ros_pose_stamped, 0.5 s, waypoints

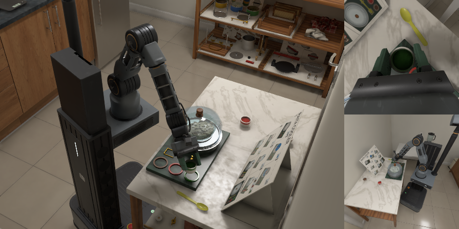R 14 -482 95, -21 -69 -69, -96 29 -1, 49. Base. Camera -742 -1157 1222, 52 55 -65, 74 -68 2
pose: {position: {x: 0.0140, y: -0.4817, z: 0.0952}, orientation: {x: 0.545, y: -0.740, z: 0.237, w: 0.314}}
gripper: {position: 0.0486}
base: {forward: 0.0000, left: 0.0000, turn_left: 0.000}

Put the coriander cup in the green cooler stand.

pose: {position: {x: 0.0144, y: -0.4809, z: 0.0687}, orientation: {x: 0.545, y: -0.740, z: 0.238, w: 0.314}}
gripper: {position: 0.0386}
